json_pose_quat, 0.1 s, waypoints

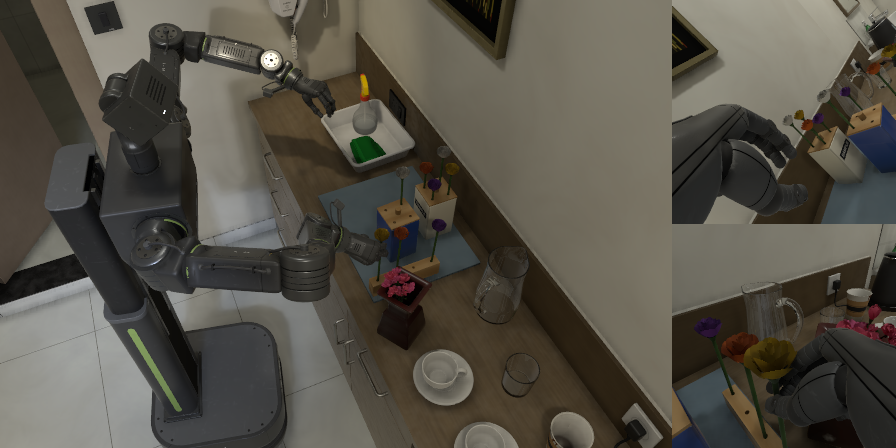R 559 -72 210, 53 44 -72, 67 -74 4, 1, tips 13 32 105, 20 45 106, 5 47 105, -8 34 54, -18 33 48. L 485 337 327, 39 -31 -87, -68 53 -50, 24, tips 12 -21 105, 20 -58 105, 5 -57 105, -8 -34 55, -18 -33 50. Base. Camera 347 -972 1394, 7 64 -76, 99 -16 -4
{"right": {"position": [0.559, -0.072, 0.210], "rotation": [0.117, -0.864, -0.339, -0.353], "gripper": 0.001, "thumb": [0.013, 0.032, 0.105], "index": [0.020, 0.045, 0.106], "middle": [0.005, 0.047, 0.105], "ring": [-0.008, 0.034, 0.054], "little": [-0.018, 0.033, 0.048]}, "left": {"position": [0.485, 0.337, 0.327], "rotation": [0.113, -0.425, 0.867, -0.233], "gripper": 0.024, "thumb": [0.012, -0.021, 0.105], "index": [0.020, -0.058, 0.105], "middle": [0.005, -0.057, 0.105], "ring": [-0.008, -0.034, 0.055], "little": [-0.018, -0.033, 0.050]}, "base": [0.000, 0.000, 0.000]}

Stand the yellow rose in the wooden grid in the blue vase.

{"right": {"position": [0.560, -0.072, 0.254], "rotation": [0.122, -0.862, -0.343, -0.353], "gripper": 0.000, "thumb": [0.013, 0.035, 0.104], "index": [0.020, 0.044, 0.105], "middle": [0.005, 0.046, 0.105]}, "left": {"rotation": [0.109, -0.426, 0.867, -0.233], "index": [0.020, -0.057, 0.105]}}
